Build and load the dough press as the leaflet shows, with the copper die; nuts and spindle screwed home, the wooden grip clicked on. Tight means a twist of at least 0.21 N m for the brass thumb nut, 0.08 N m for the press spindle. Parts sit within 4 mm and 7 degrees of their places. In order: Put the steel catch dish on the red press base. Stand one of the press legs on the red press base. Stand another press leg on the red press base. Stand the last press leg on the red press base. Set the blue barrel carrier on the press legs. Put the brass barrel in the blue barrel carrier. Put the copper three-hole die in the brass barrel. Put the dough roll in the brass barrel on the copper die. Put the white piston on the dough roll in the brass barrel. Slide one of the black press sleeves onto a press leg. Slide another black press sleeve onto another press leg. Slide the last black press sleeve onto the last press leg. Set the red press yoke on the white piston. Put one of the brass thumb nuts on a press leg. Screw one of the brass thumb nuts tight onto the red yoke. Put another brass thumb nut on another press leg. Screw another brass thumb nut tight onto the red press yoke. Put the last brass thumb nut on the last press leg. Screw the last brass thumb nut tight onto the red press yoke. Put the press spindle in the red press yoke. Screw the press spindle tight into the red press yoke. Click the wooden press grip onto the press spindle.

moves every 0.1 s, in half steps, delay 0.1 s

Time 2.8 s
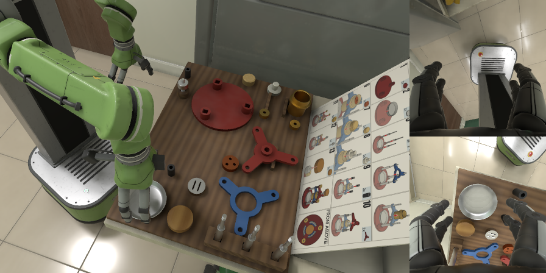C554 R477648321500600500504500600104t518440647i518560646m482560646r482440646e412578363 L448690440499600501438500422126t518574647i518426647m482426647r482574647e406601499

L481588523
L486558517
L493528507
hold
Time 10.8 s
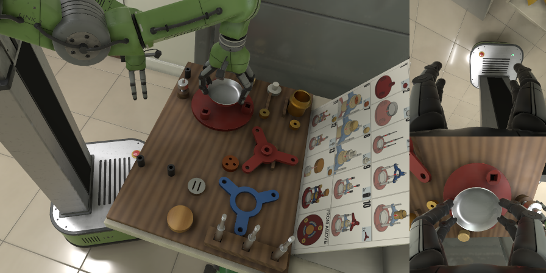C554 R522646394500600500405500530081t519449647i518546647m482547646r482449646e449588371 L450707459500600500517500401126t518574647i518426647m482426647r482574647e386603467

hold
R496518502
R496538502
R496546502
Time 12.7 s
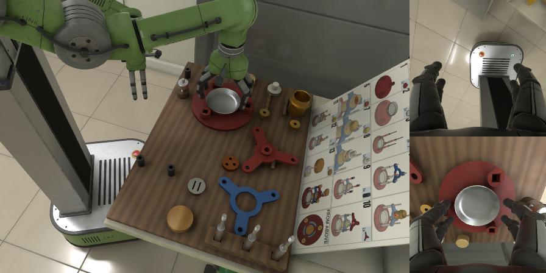C554 R522651394500600500405500530096t519443647i518555647m482555646r482443646e449590371 L451707459500600500517500401126t518574647i518426647m482426647r482574647e386603467

hold
R500494500t500505499i500497500m500497500r500504500
R499474499t500511499i500492500m500491500r500509500
R500446494t500511500i500488500m500487500r500513501
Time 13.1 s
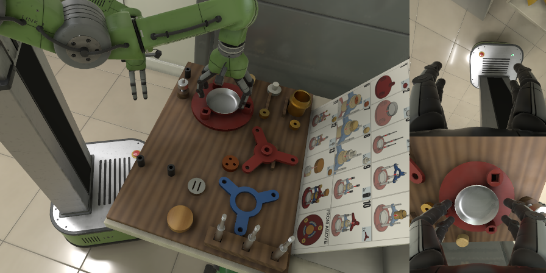C554 R522650394500600500405500530092t519447647i518555647m482555646r482445646e449590371 L451707459500600500517500401126t518574647i518426647m482426647r482574647e386603467

R505416477500496500500t500508500i500488500m500487500r500513500
R511396456500492500500t500505500i500488500m500488500r500513500
R514400426500488500500i500488500m500488500r500512500
R518418402500484500500t500504500i500488500m500488500r500512500e514466485
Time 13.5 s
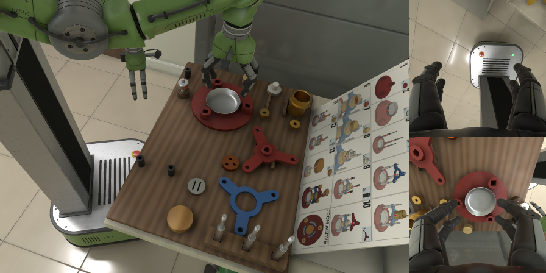C554 R524630386501600500403501525065t519457646i518539647m482538646r482462646e449582369 L451707459500600500517500401126t518574647i518426647m482426647r482574647e386603467

R517438382499480501500t500506500i500488500m500488500r500512500e518480481
R515454372499478501500t500511500i500488500m500488500r500512500e518486478
R509470367499478501500t500512500i500494500m500495500r500505500e518490475
R502480365499478501500t500512500i500495500m500495500r500505500e515492473
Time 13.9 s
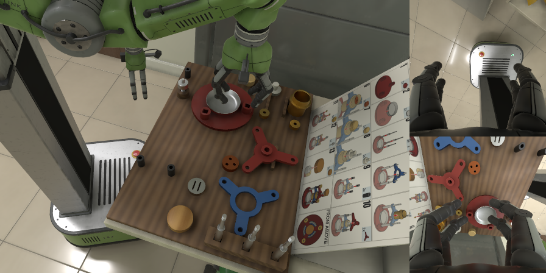C554 R526621364501600501401500512045t519466646i518527647m482526647r482474647e451579366 L451707459500600500517500401126t518574647i518426647m482426647r482574647e386603467

R494488363499478501500t500505500i500499500m500499500r500501500e513496471
R487494362497476500500t500502499i500492498m500492498r500508498
R480498363497476500500t500501500i500498500m500498500r500502500
R473502365497478500500t500501500i500499500
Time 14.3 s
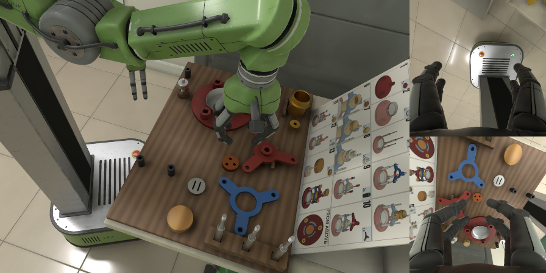C554 R525619336500600501400500496033t519473646i518522646m482521646r482478646e454577360 L451707459500600500517500401126t518574647i518426647m482426647r482574647e386603467

R467504368497478500500t500505499i500495499m500495499r500505499
R465506380497480500500t500501501i500500501m500501501r500499501
R468504405499484499500t500500501i500499500m500499500r500501500
R475504436499488499500t500504500i500494499m500495499r500505499
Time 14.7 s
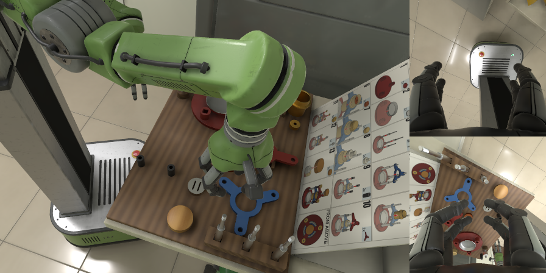C554 R518620311500600501402500482028t519476646i518520646m482520646r482480646e456575352 L451707459500600500517500401126t518574647i518426647m482426647r482574647e386603467

R486500468t500502500i500502500m500502500r500498500
R494500489t500502500
hold
hold
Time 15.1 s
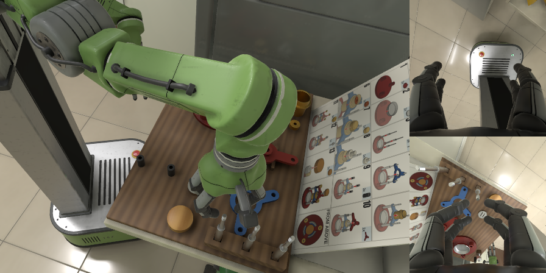C554 R516620304500600501403501478027t519478647i518520646m482521646r482479646e456574349 L451707459500600500517500401126t518574647i518426647m482426647r482574647e386603467

hold
hold
R497518500
R497538500
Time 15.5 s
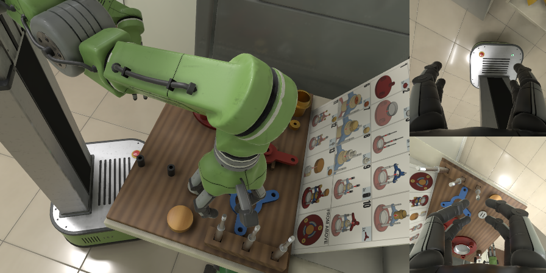C554 R516620304501600500402501478028t519478647i518522646m482522646r482478646e456575349 L451707459500600500517500401126t518574647i518426647m482426647r482574647e386603467

R497560500
R499570499
R497572500
R499562501
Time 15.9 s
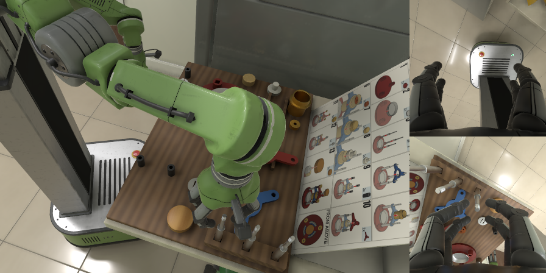C554 R516633304500600501402500478028t519478647i518522646m482522646r482478646e455580350 L451707459500600500517500401126t518574647i518426647m482426647r482574647e386603467

R499546501
R499530501
R499514501
hold
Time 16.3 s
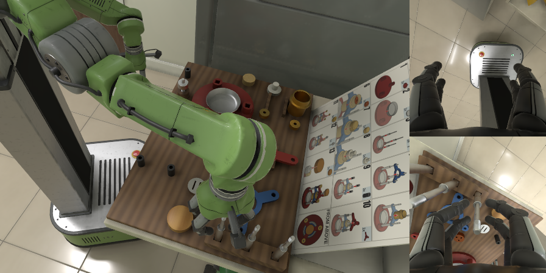C554 R516642304500600501402500478028t519478647i518522646m482522646r482478646e454585350 L451707459500600500517500401126t518574647i518426647m482426647r482574647e386603467

hold
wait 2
Rt500506500i500495500m500495500r500505500
Rt500511500i500489500m500490500r500510500
Rt500511500i500489500m500489500r500511500
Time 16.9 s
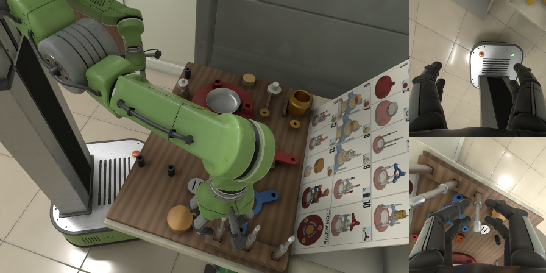C554 R516642304501600500402501478023t519481647i518520646m482520646r482480646e454585350 L451707459500600500517500401126t518574647i518426647m482426647r482574647e386603467

Rt500504499i500495499m500495499r500505499
Rt500508496i500488495m500489495r500511495
Rt500513493i500481490m500483491r500517491
R497488500t500514493i500480490m500483492r500517492
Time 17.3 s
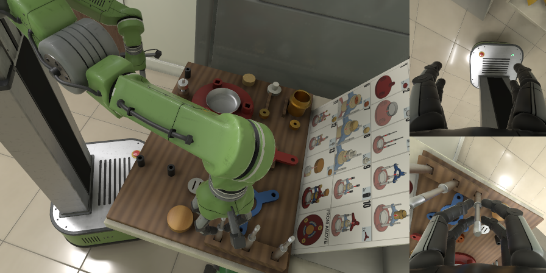C554 R516643304500600500402501478011t519487646i518514646m482509644r482491644e454585350 L451707459500600500517500401126t518574647i518426647m482426647r482574647e386603467

R497464500t500514494i500480491
R502434504
R508406512
R518398533
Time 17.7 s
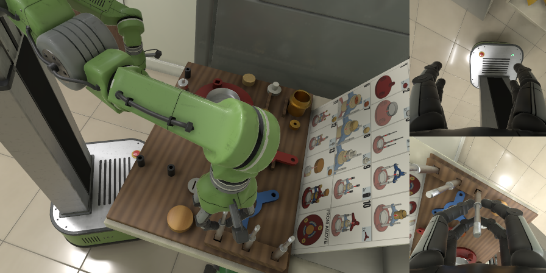C554 R516634305501600500402501478009t519488646i518513646m482505643r482494643e454583350 L451707459500600500517500401126t518574647i518426647m482426647r482574647e386603467

R530406558
R543426583
R547446602e522480523
R548466613e521492528
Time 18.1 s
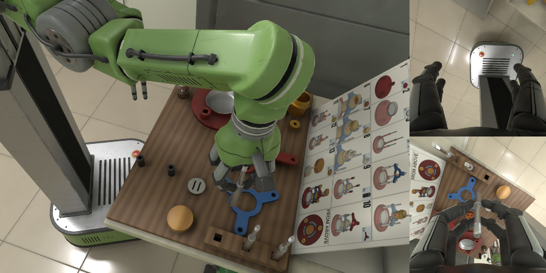C554 R523616317501600500402501478009t519488646i518513646m482505643r482494643e457575352 L451707459500600500517500401126t518574647i518426647m482426647r482574647e386603467

R542480619
R534490622
R526498625
R516506627
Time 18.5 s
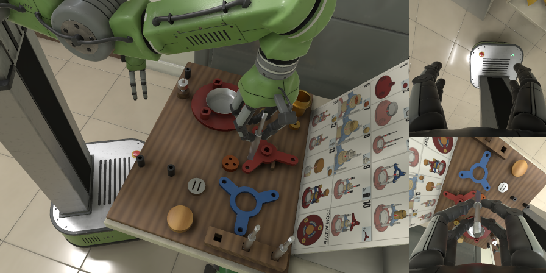C554 R532613342500600500402500478009t519488646i518513646m482505643r482494643e460574358 L451707459500600500517500401126t518574647i518426647m482426647r482574647e386603467

R507512627
R499514625
R489518624e491514533
R479524622e486510530
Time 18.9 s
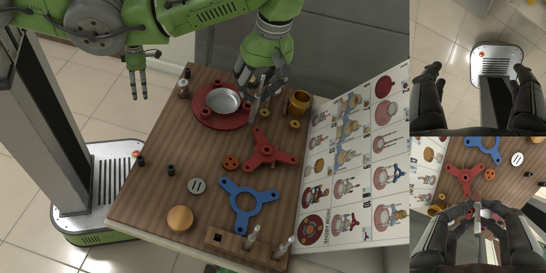C554 R534616368500600500402500478009t519488646i518513646m482505643r482494643e461577366 L451707459500600500517500401126t518574647i518426647m482426647r482574647e386603467

R472528621e483510528
R465532617
R457532613
R451536608
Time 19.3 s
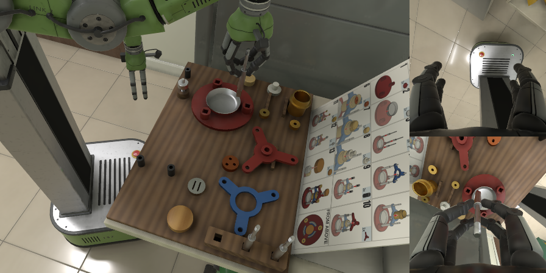C554 R528622393500600500402500478009t519488646i518513646m482505643r482494643e457580372 L451707459500600500517500401126t518574647i518426647m482426647r482574647e386603467

R450538601
R455536584
R465528558
R477518533
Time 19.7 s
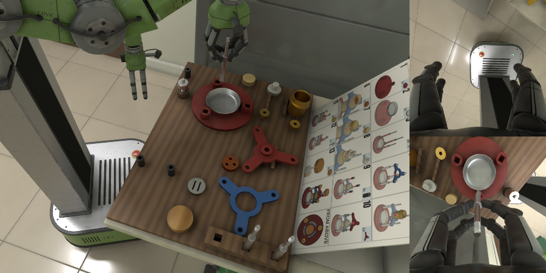C554 R519630412500600500402500478009t519488646i518513646m482505643r482494643e454586376 L451707459500600500517500401126t518574647i518426647m482426647r482574647e386603467

hold
hold
hold
R499498499
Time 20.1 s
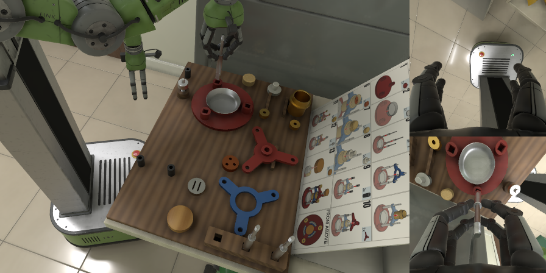C554 R517631415500600500402500478009t519488646i518513646m482505643r482494643e453587377 L451707459500600500517500401126t518574647i518426647m482426647r482574647e386603467

R499500499
R500510500
R500520500501500499500
R499524499
